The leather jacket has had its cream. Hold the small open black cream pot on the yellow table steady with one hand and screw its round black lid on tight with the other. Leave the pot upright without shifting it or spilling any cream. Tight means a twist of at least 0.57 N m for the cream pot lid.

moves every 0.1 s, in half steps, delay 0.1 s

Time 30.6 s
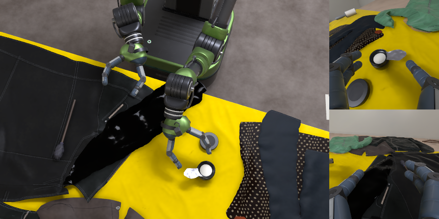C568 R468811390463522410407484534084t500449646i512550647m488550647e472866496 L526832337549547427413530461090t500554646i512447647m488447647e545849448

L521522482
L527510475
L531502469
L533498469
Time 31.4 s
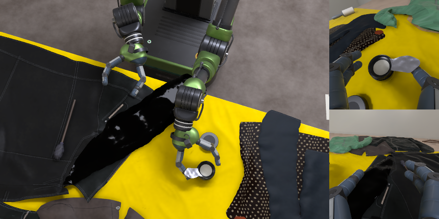C568 R468811390463522410407484534084t500449646i512550647m488550647e472866496 L535834328549547426413530462090t500554646i512447647m488447647e550847445

L516462509
L524466513
L531472514
L536480517
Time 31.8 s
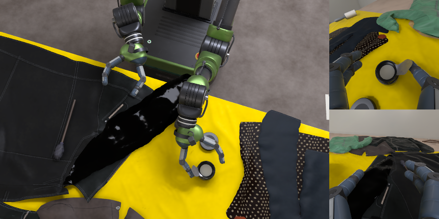C568 R468811390463522410407484534084t500449646i512550647m488550647e472866496 L538829329548547426413530462090t500554646i512447647m488447647e551847444

L537488518
L537498518
L534510517
L528522513
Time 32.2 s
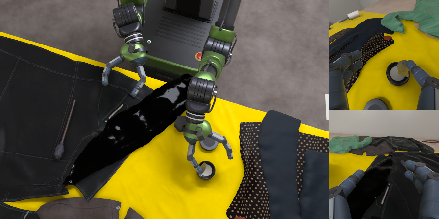C568 R468811390463522410407484534084t500449646i512550647m488550647e472866496 L544827332548547426413530462090t500554646i512447647m488447647e555849445

L514528510
L504528505
L499498503
L497462499499502498500
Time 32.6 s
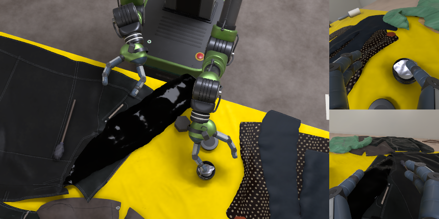C568 R468811390463522410407484534084t500449646i512550647m488550647e472866496 L547832334548547426413530462090t500554646i512447647m488447647e556852447

L496426489498508490500
L497412475496516478500t500498500i500504500m500504500
L494416455494528462500t500497500
L490428440491538448500i500504500m500504500
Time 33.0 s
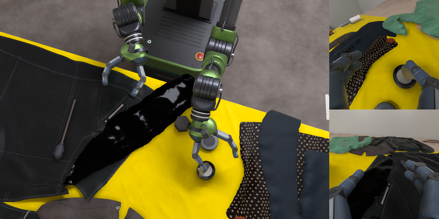C568 R468811390463522410407484534084t500449646i512550647m488550647e472866496 L546820330547542423413537467088t500553646i512449647m488449647e555845441

L485434431489544440500t500497500i500503500m500503500
L481438430488548438500t500497500
L473440433488550438500t500499500
L468442437487552436500t500493500i500507500m500507500
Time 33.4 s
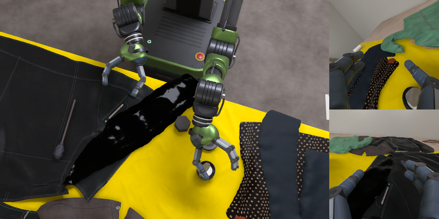C568 R468811390463522410407484534084t500449646i512550647m488550647e472866496 L544809319539524411423561483082t500550646i512452647m488452647e555839437

L463444441487554436500t500499500i500502500m500502500
L461448446487554435500t500492500i500506500m500506500
L455450453485556435500t500502500i500497500m500497500
L453454460484558433500
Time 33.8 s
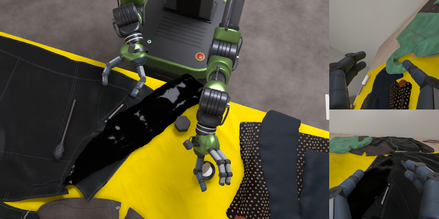C568 R468811390463522410407484534084t500449646i512550647m488550647e472866496 L536798307510504401454589499072t500545646i512456647m488456647e556829430

L451458467483560432500
R504500500 L452464473483562432500
R521504494 L453472481481564430500
R545508483 L453476489481566430500
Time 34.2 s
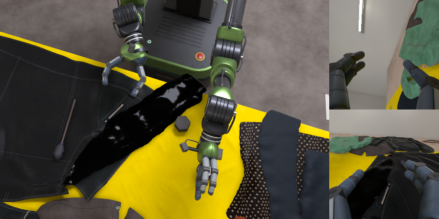C568 R468811390463522410407484534084t500449646i512550647m488550647e472866496 L527791300473498404494600499078t500548646i512453647m488453647e558819425

R577514467 L460482500480568428500
R602520454 L467488508480568428500
R623526446 L475496518478570429500
R632528443 L483500523476570430500
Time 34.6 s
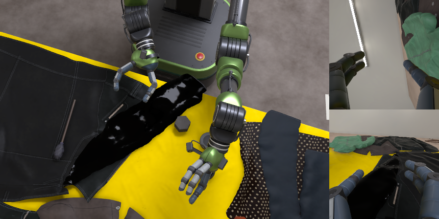C568 R479814384463522410407484534084t500449646i512550647m488550647e477865495 L520789300441504419529594484079t500548646i512453647m488453647e561811422

R637528443 L494504530476572430500
R637530443500500500500 L504508533474570431500
R636528441 L516510537474570431500
R636528441 L527512539473570433500
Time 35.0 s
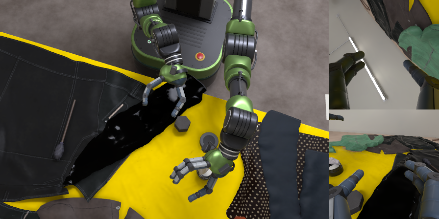C568 R503819374463522410407484535084t500449646i512550647m488550647e489861492 L517790304418526449552572453079t500548646i512453647m488453647e564800419

R636528441 L536512540474570435500
R634530442499498498500 L546514538475568437500
R627534445 L556512535473566438500
R612538452 L561512533473564439500
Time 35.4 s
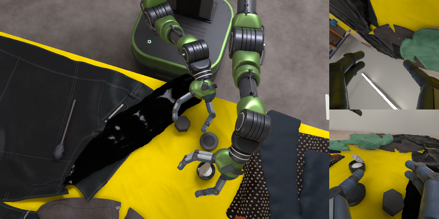C568 R528824362462522410408484535084t500449646i512550647m488550647e500853486 L523794311418553478547541422079t500548646i512453647m488453647e568788418

R577544467 L565508527473562444500
R542546482 L565506525477556449500
R513532495 L553502521481544460500
L540500515484532469500e510454505
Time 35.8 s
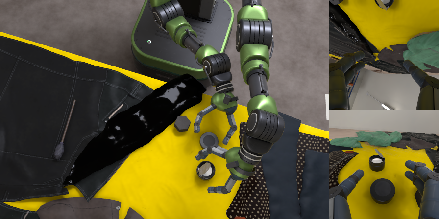C568 R544832355463522410407484534084t500449646i512550647m488550647e508846483 L535796316436577496523514404079t500548646i512453647m488453647e571776418

R499502503500500500500 L523500511491518482500e508466504
Le505478502
hold
hold
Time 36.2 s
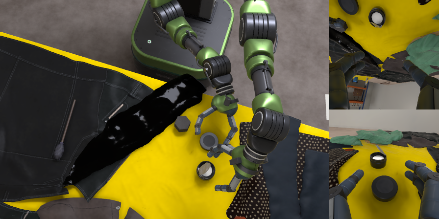C568 R544834355463522410407485534084t500449646i512550647m488550647e508847483 L541797317447585499510506401079t500548646i512453647m488453647e572770419

hold
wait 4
R499510503
R499524503
R499538503
